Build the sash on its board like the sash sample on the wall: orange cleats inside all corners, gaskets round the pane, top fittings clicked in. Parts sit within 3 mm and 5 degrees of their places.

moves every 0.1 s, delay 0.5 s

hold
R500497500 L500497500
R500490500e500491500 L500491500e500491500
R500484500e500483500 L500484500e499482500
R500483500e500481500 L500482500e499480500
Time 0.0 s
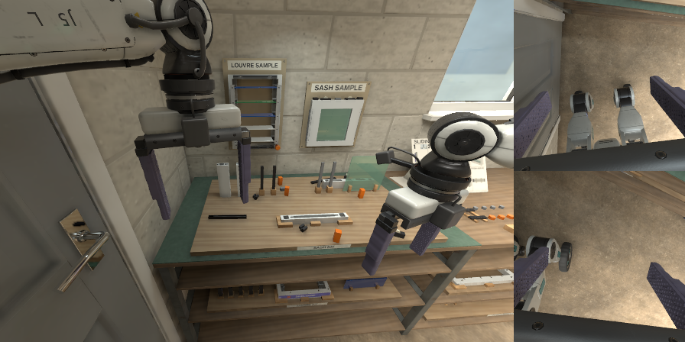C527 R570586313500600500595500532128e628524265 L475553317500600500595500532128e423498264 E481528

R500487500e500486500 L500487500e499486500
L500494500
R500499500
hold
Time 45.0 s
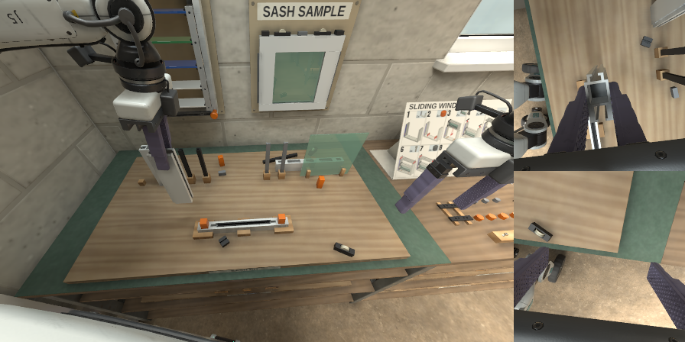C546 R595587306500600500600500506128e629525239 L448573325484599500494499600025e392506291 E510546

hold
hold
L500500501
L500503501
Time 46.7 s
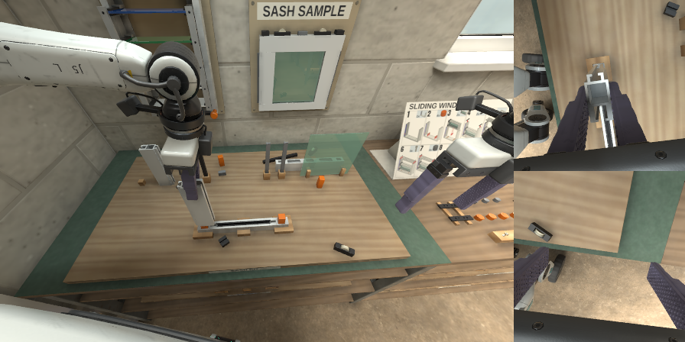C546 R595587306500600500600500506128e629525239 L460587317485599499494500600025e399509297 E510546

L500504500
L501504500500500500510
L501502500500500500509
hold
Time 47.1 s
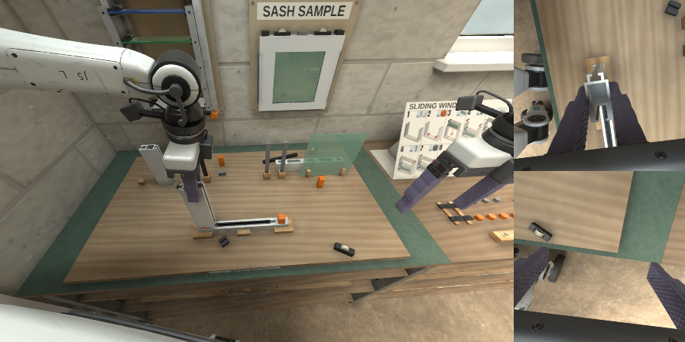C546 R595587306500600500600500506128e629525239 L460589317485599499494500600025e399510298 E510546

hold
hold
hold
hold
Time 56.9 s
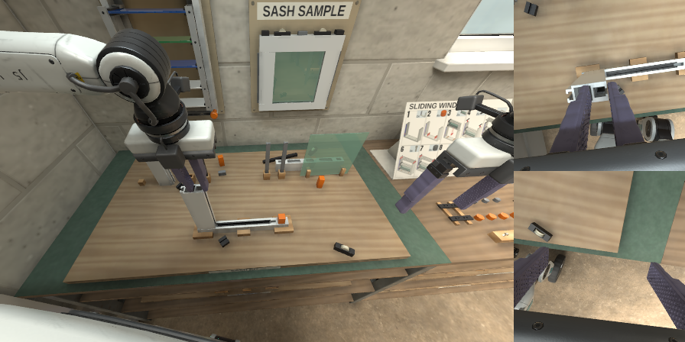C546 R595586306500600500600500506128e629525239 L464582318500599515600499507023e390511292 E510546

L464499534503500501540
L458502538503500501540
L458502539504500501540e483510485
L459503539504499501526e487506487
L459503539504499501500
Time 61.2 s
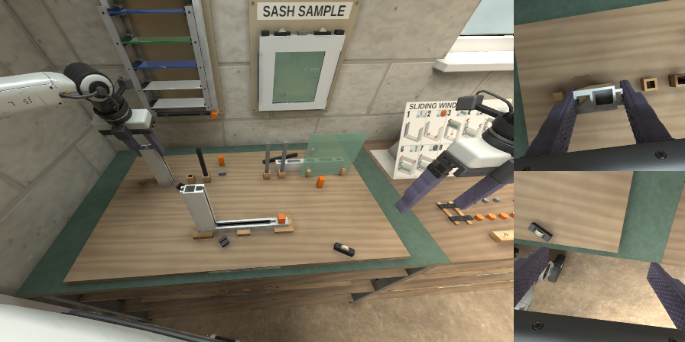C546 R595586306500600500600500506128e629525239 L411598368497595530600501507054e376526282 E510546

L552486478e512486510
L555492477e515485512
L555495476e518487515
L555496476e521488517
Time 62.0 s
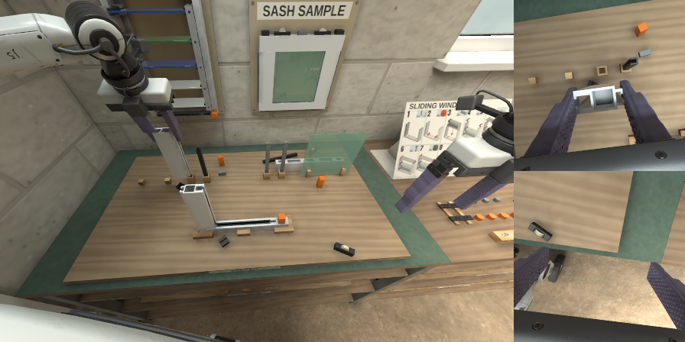C546 R595586306500600500600500506128e629525239 L438576356497595530600501507054e382516286 E510546

L556496476e541486517
L556496476e545487515
L555495477e547488512
L555495477e549490509
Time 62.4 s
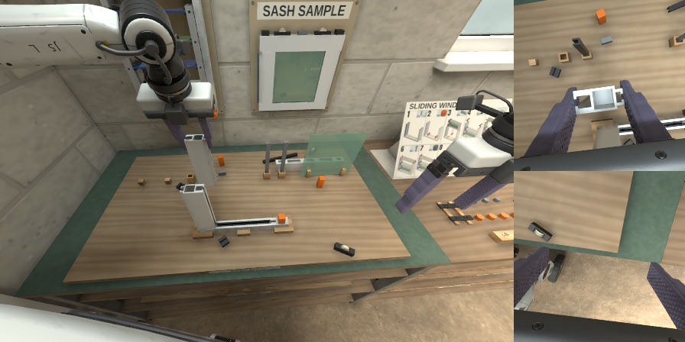C546 R595586306500600500600500506128e629525239 L462574346497595530600501507054e394510294 E510546

L555496477e551491505
L553499477e551494502
L542509482e541500502
L528520487
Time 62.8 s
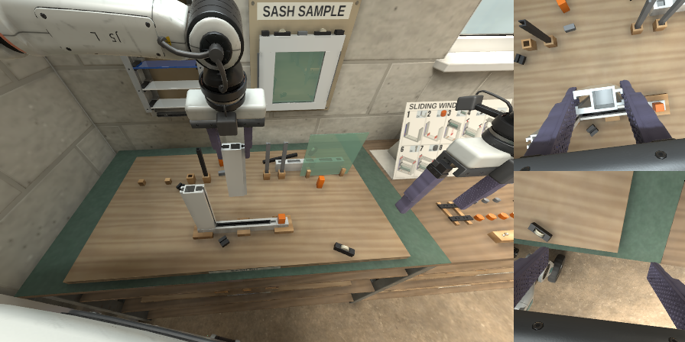C546 R595587306500600500600500506128e629525239 L487573335497595530600501507054e412504302 E510546

L513523494
L504520499
L500512500
hold
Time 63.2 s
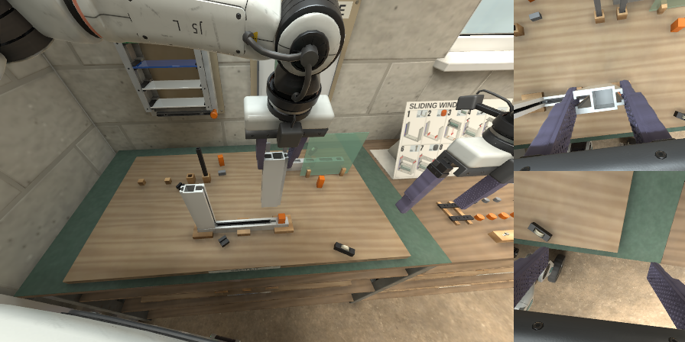C546 R595586306500600500600500506128e629525239 L510572325497595530600501507054e435500305 E510546

hold
hold
L500501500
L499503500
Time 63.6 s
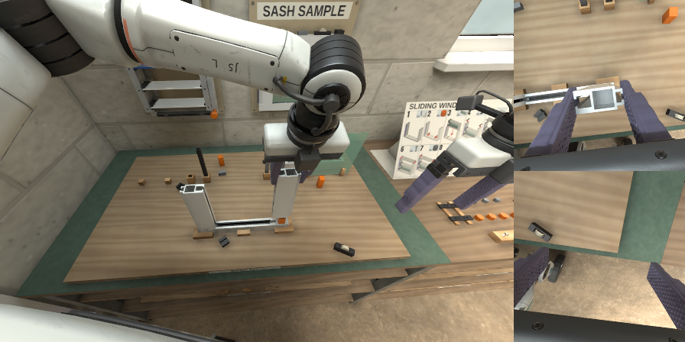C546 R595586306500600500600500506128e629525239 L516582322497595530600501507054e444504306 E510546

L499504500
L499504500
L500505500
L500505500
L500505500
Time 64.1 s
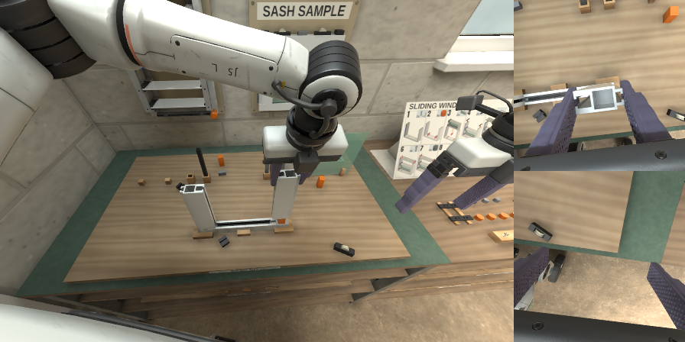C546 R595586306500600500600500506128e629525239 L516582322497595530600501507054e444504306 E510546

L500505500
L500504500
L500504500
L500505500
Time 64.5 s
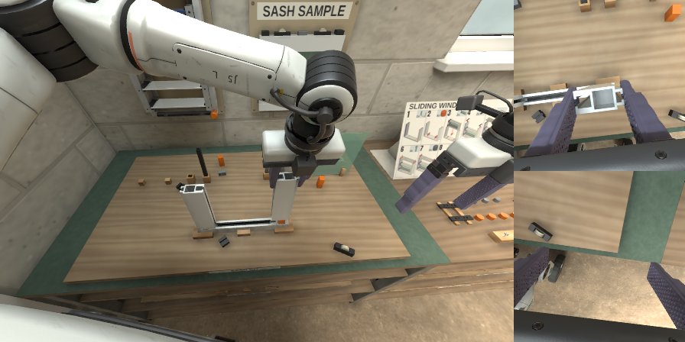C546 R595586306500600500600500506128e629525239 L516585322497595530600501507054e444505307 E510546

L500505500
L500504500
L500504499
L500505499
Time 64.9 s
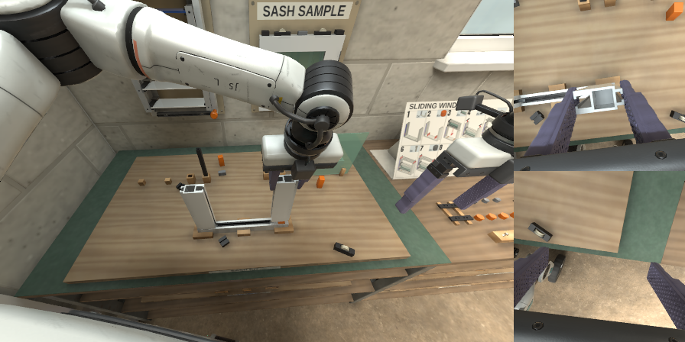C546 R595586306500600500600500506128e629525239 L516587322497595530600501507054e444506307 E510546

L500505500
L500504500500500500510
L500502500500500500508
hold
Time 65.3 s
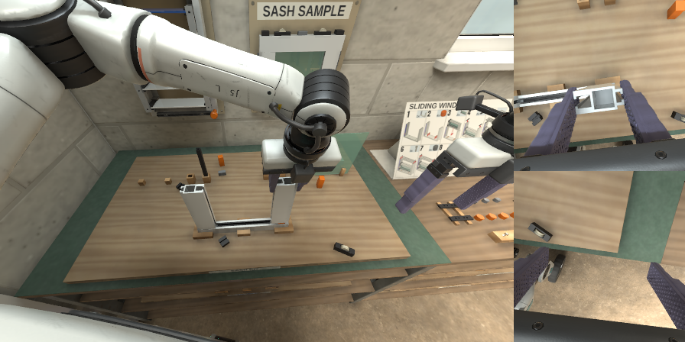C546 R595586306500600500600500506128e629525239 L516589322497595530600501507054e444508308 E510546

hold
hold
hold
hold
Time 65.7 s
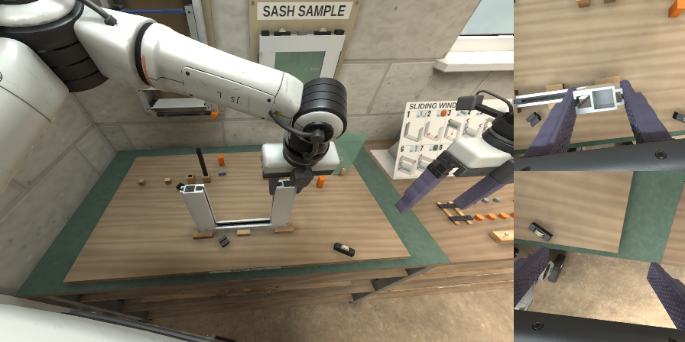C546 R595586306500600500600500506128e629525239 L516591322497595530600501507056e445509308 E510546

hold
L500488500
L500475500
L499464500
L498459501
L489465508
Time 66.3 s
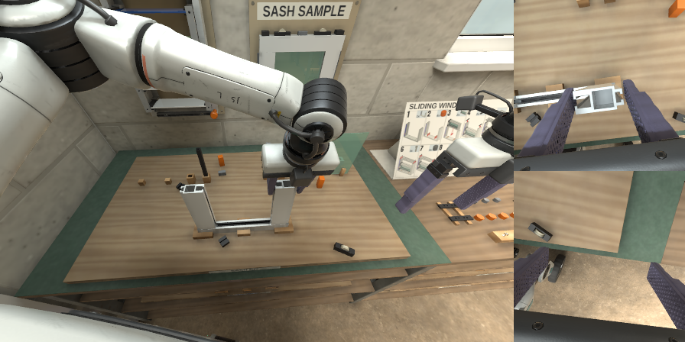C546 R595586306500600500600500506128e629525239 L516591322497595530600501507062e445509308 E510546

L478478515499500500476
L468493523498500500500e467501500
L460505528497500500500e463508501
L457512530497500500500e461512500
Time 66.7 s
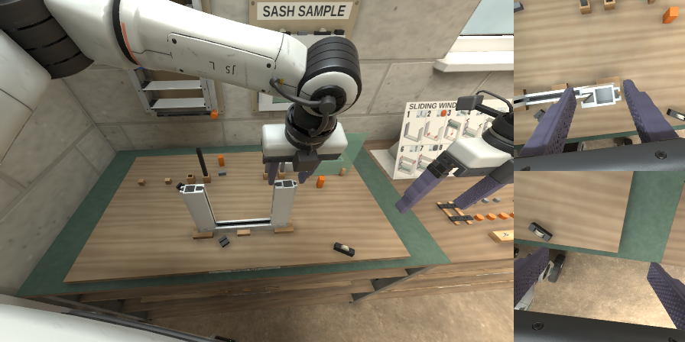C546 R595586306500600500600500506128e629525239 L515579322497595530600501507062e443504307 E510546

L457513530497500500500
L458512530497499500500
L458512530497499500500
L457512530498500500500
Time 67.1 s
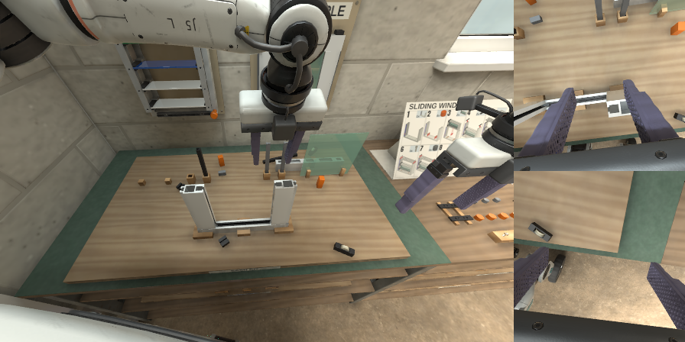C546 R595587306500600500600500506128e629525239 L504571330498596528600500507062e433501305 E510546

L457512530498500500500
L458512531498500500500
L458513530497500500500e483510495
L458512530e487508496
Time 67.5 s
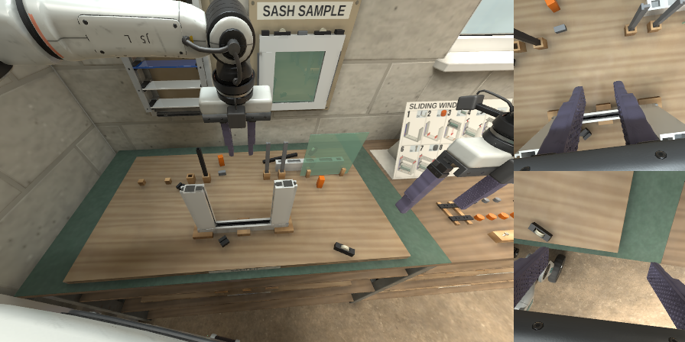C546 R595586306500600500600500506128e629525239 L485577344498597523600500507038e417507305 E510546

L460511529498500500500
L468509522498500500500
L478506515
L490502507
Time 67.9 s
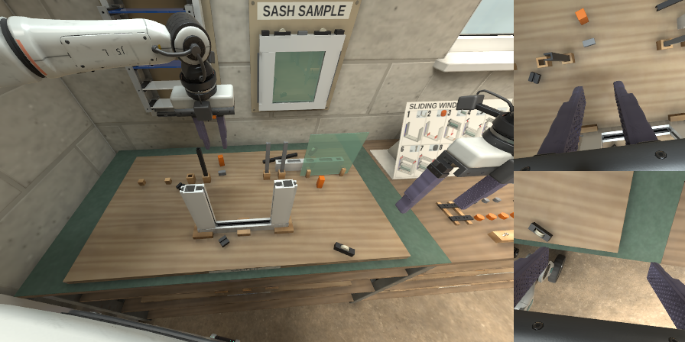C546 R595586306500600500600500506128e629525239 L466582357499598519600500507038e406514303 E510546

L498500502
hold
hold
hold
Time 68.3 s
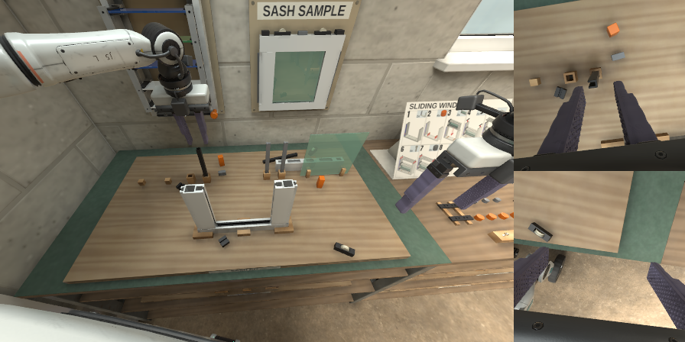C546 R595586306500600500600500506128e629525239 L451587368500599515600499507038e401518302 E510546

L500511500
L500522500499500501500
L500523500
L501516500
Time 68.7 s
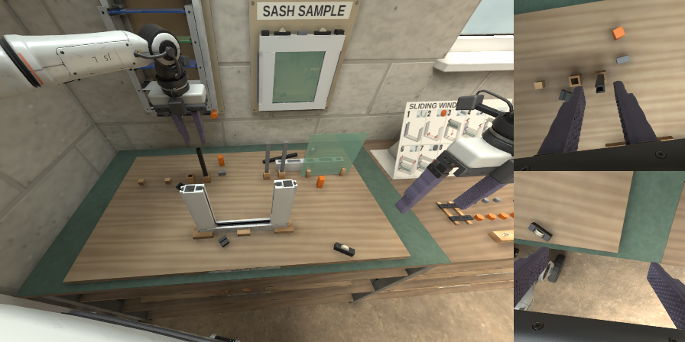C546 R595586306500600500600500506128e629525239 L449587369499599515600500507038e401519302 E510546

L501509499
hold
hold
L500499501500500500462
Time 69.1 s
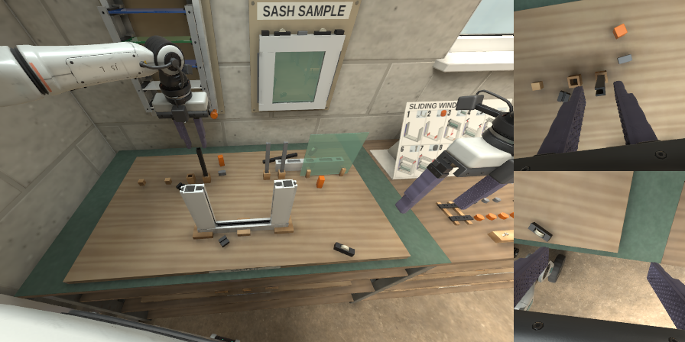C546 R595586306500600500600500506128e629525239 L449593369498599515600501507038e401521302 E510546

hold
L500500500
hold
hold
hold
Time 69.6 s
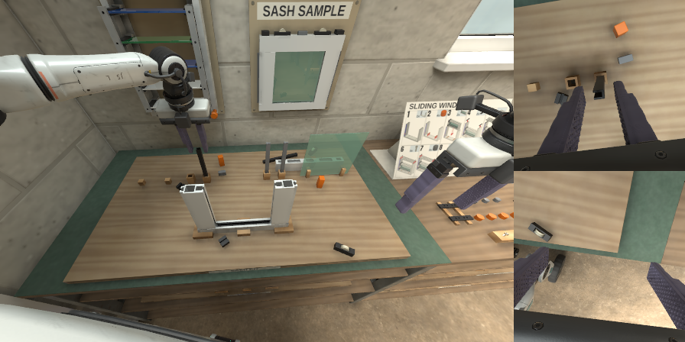C546 R595586306500600500600500506128e629525239 L449596369498599515600501507038e401523303 E510546

hold
hold
L500488500
L500474500
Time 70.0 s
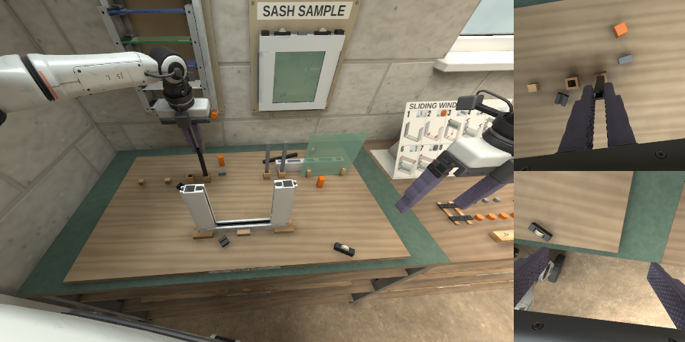C546 R595586306500600500600500506128e629525239 L449596369498599515600501507013e401523303 E510546

L500461500
L502454498
L511455492e506478497
L521460484e508478497
L531465476e510481498
L537469472e513482499
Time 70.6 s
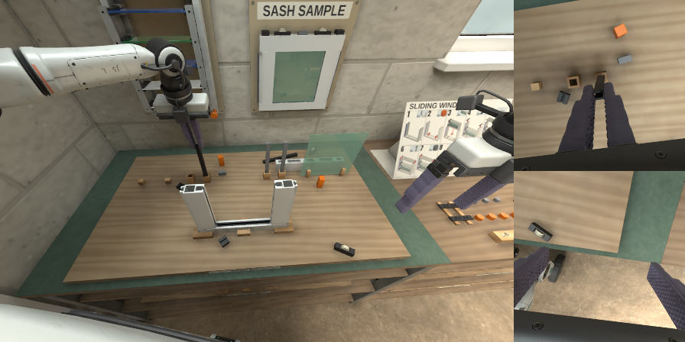C546 R595586306500600500600500506128e629525239 L449591369499599515600500507013e401521302 E510546

L539470470e517481500
L539470469e519481500
L540470469e521481499
L540470470e524481499
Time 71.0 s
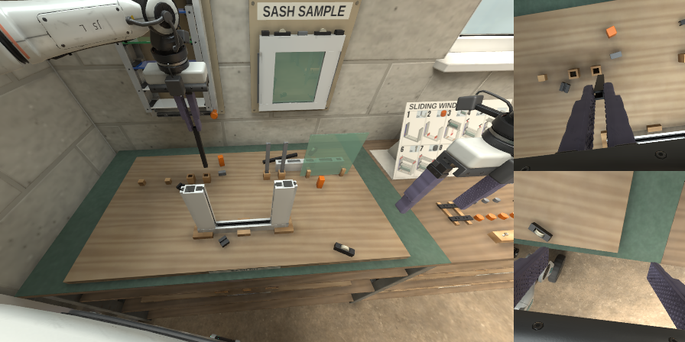C546 R595587306500600500600500506128e629525239 L454572366499599515600500507013e404512301 E510546

L540471470e526481498
L540471470e528481496
L540470470e531481494
L539470470e532482493
